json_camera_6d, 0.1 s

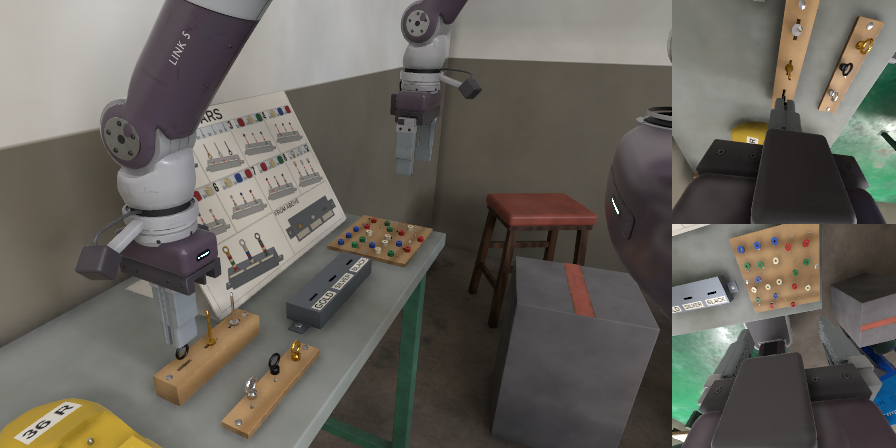R 139 -113 804, -1 91 40, 47 -35 81, 94. L -174 119 503, -2 91 41, 89 20 -41, 3. Base. Camera 389, 1 -92 -40
{"right": {"position": [0.139, -0.113, 0.804], "rotation": [-0.885, -0.199, 0.422, 0.466, -0.352, 0.812], "gripper": 0.094}, "left": {"position": [-0.174, 0.119, 0.503], "rotation": [0.460, -0.354, 0.814, 0.888, 0.202, -0.414], "gripper": 0.003}, "base": [0.000, 0.000, 0.000]}

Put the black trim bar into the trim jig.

{"right": {"position": [0.139, -0.113, 0.804], "rotation": [-0.885, -0.200, 0.422, 0.466, -0.352, 0.812], "gripper": 0.094}, "left": {"position": [-0.172, 0.091, 0.494], "rotation": [0.460, -0.355, 0.814, 0.888, 0.199, -0.415], "gripper": 0.000}, "base": [0.000, 0.000, 0.000]}
